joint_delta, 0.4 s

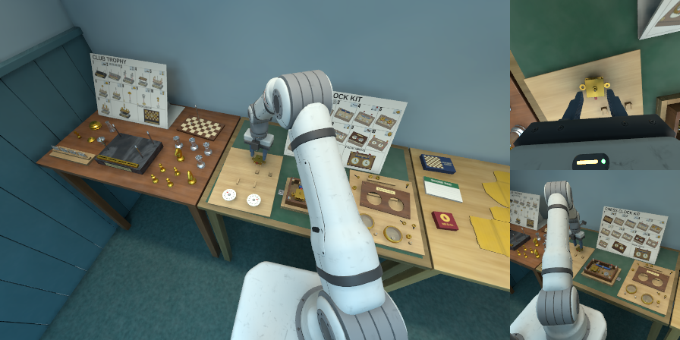R joints -27 54 82 0 44 -143, 619 286 51, 0 0 -100, -18 -98 0, 44. Torso joints 520. Base. Camera -3 166 764, 60 13 -79, 21 -98 0

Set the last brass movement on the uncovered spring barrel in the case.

R500510502498482502497
